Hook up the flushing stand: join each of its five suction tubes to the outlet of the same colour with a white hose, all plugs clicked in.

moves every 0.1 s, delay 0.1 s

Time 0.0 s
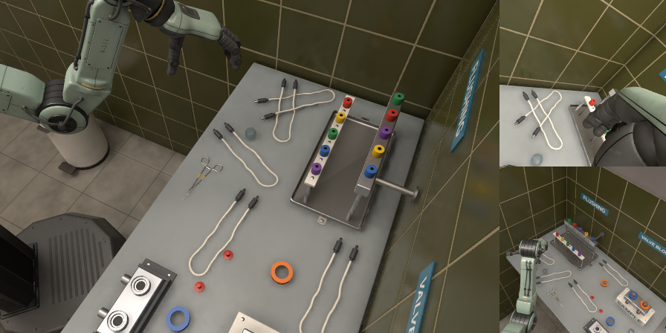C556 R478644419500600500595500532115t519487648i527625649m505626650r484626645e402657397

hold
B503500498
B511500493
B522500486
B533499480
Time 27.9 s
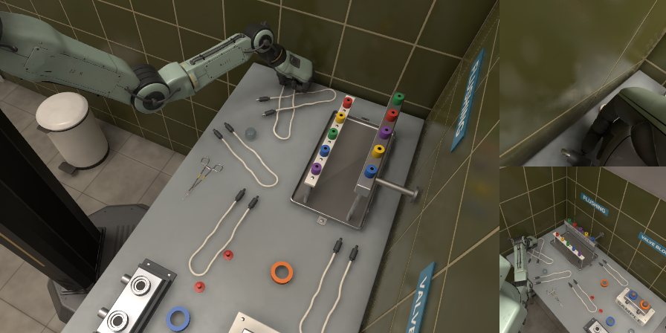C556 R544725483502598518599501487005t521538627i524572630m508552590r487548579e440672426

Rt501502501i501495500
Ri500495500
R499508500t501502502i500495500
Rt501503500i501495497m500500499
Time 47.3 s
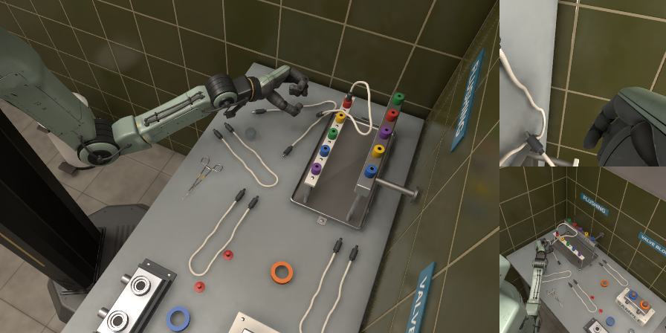C556 R547699440585547476535485593016t522532628i523581631m508552589r486548579e411692400

R522513497519505511500
R520510497519504511500
R515510498514503508500
R510512501507502505500
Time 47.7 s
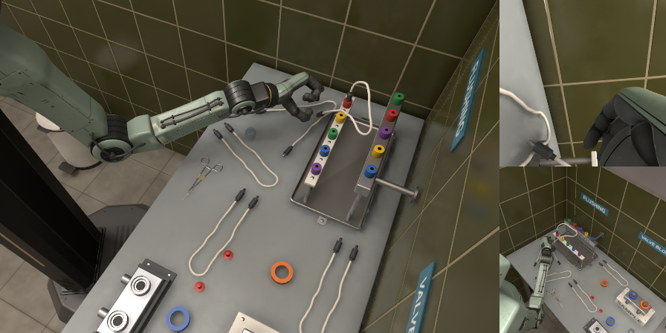C556 R556706439575565486544467583016t522532628i523581631m508552589r486548579e420689400

R505508501503501502500
hold
hold
hold
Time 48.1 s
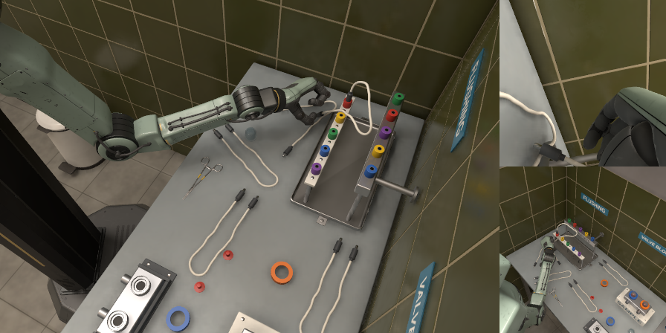C556 R558709440572568488546465581016t522532628i523581631m508552589r486548579e422688400

R501507506
R502514511
R506518510
R509520508
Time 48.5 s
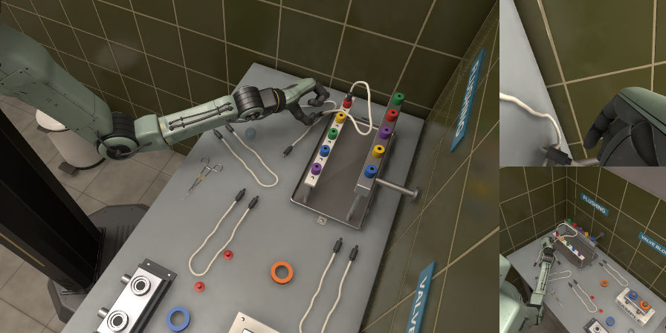C556 R558713443572568488546465581016t522532628i523581631m508552589r486548579e423688401

R510517504
R509513500
R505507499
hold
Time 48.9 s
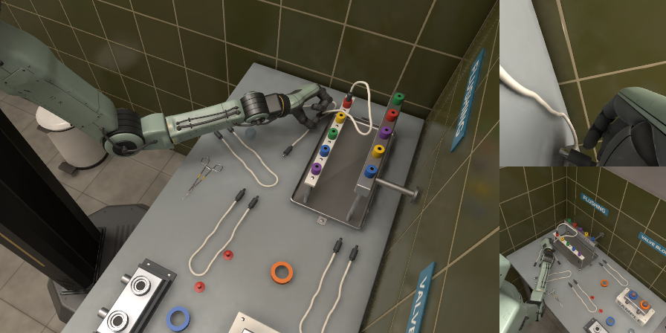C556 R563720444572568488546465581016t522532628i523581631m508552589r486548579e426686402

hold
Rt500501500i500498500
Rt500505500i501495500
Ri501495500
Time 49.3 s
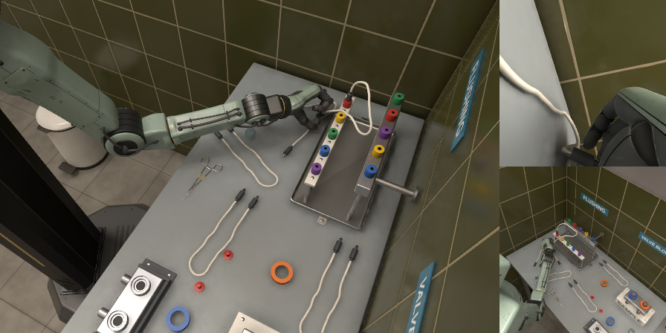C556 R563720444573568488546465581015t522532628i523580631m508552589r486548579e426686402

Ri501495500
Ri500495500
Rt500501500i500495500
Rt500502500i501495500
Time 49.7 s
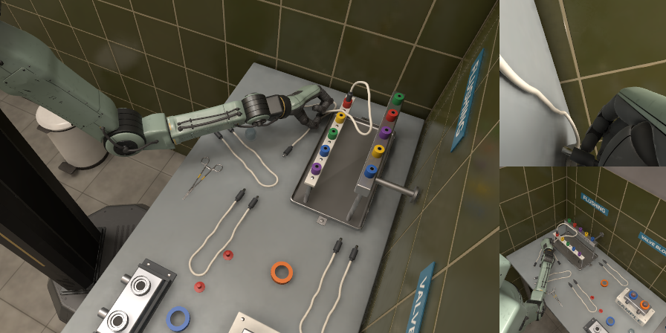C556 R563720444573568488546465581007t522537628i524573631m508552589r486548579e426686402

Rt500503500i501495500
Rt500503500i501495500
Rt500504498i500495497
Rt502515492i503485490m500500497r500501497
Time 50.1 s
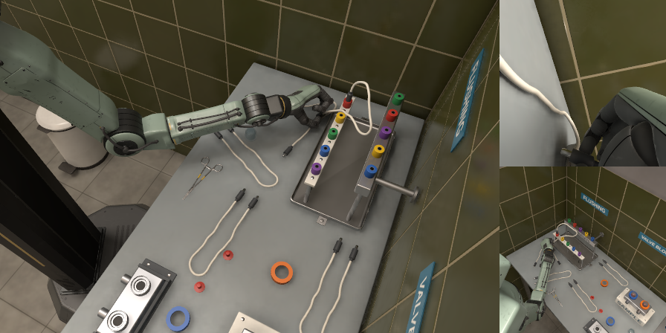C556 R563720444573568488546465581003t522538629i525569632m508552589r486548579e426686402

Rt503525485i505477483m500500496r500500496
Rt504528483i505475482m500500496
Rt505528484i505474482m500500496r500500497
Ri505474482m500500496r500500497
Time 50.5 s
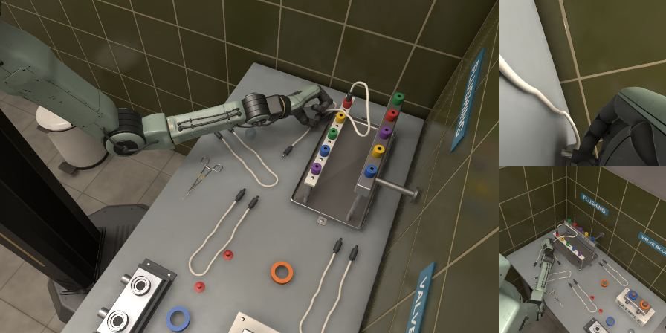C556 R563720444573568488546465581000t521541627i525567629m508553585r486548576e426686402

Rm500500496r500500497
Rm500500496r500501497
R500499500t506528483m500500496r500501497
R500493500
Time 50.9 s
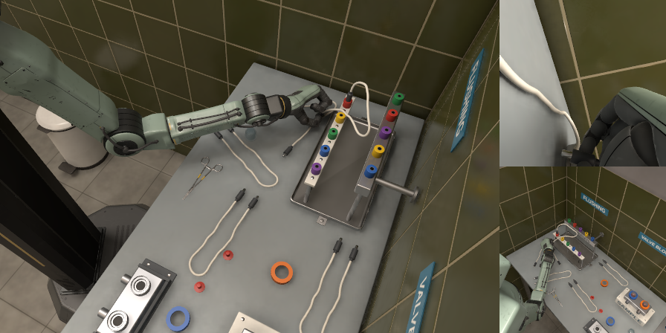C556 R563720444573568488546465581000t521541627i525567630m508553580r486549572e426686402

R499486499m500501497r500501497
R498476497
R498468494499500500500
R499461488499501499500r500502499
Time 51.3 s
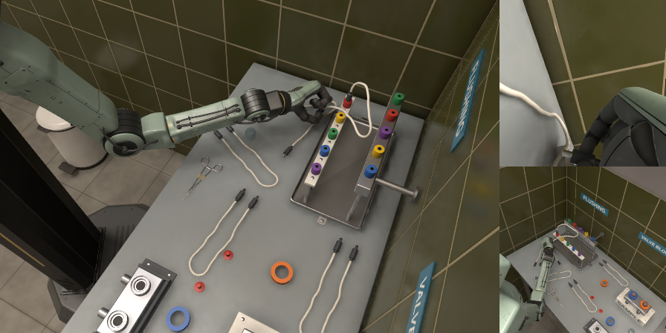C556 R562712443573568488546465582000t521541627i525567630m508554576r486550568e426687402

R501457482498501498500
R503457476497502496500
R505458472496503494500
R507461470495503494500
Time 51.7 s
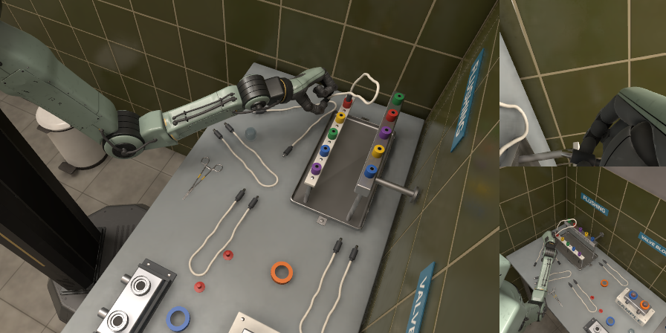C556 R563693434575564484547466582000t521541627i525567630m508554576r486552567e427686399

R509463468494503493500
R512466467492504492500
R516468468490505491500
R523469471488507491500
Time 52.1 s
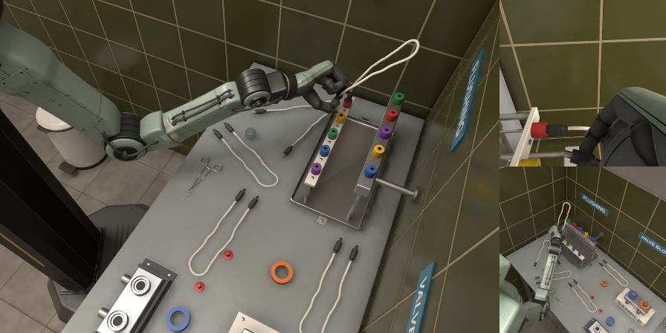C556 R567677419581553473547469583000t521541627i525567630m508554576r486552567e431685397

R530472477487508491500
R538478487486508493500
R544486496487508496500
R543496499491505498500
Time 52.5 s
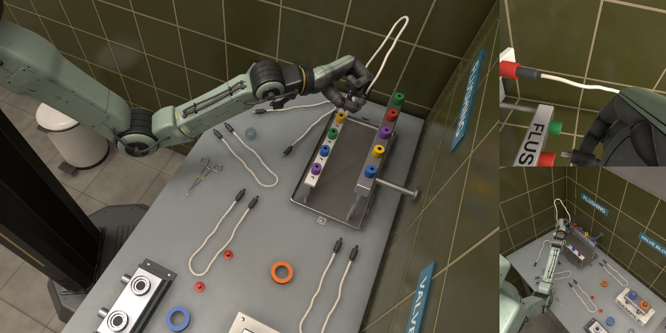C556 R582665410582537455554480582000t521542627i525567630m508554576r486552567e443677399

R537505498495503499500t506529483i506472481
R526508495498501499500
R516508494
R508505496i506471479
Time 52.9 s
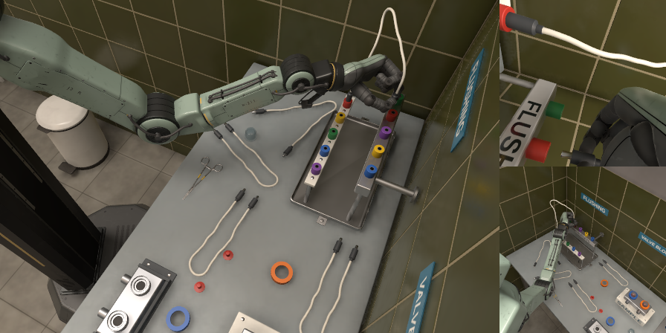C556 R596666408580532450557485581000t520542627i525567630m508554576r486552567e452670400

R502502500
hold
hold
hold
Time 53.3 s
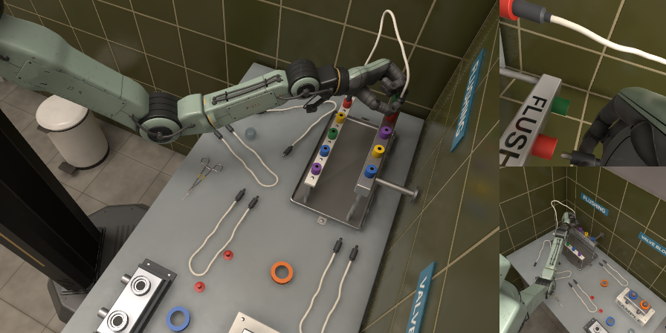C556 R597667407581532450556485581000t520542627i525567631m508554576r486552568e452670400

hold
R500503500504500499500
R499505500507500498500
R499504500505500498500
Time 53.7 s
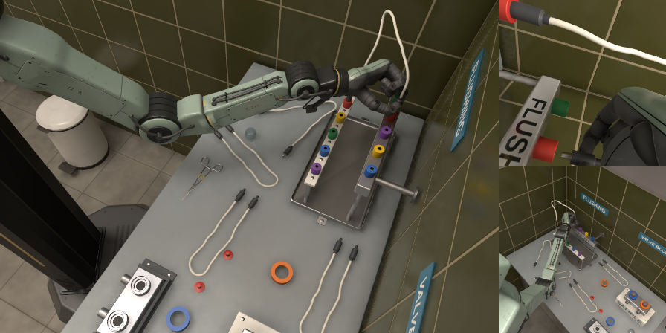C556 R597668407581533452556480580000t520542627i525567631m508554576r486552568e452670399

R500503500
R500504500
R500506500
R500505500
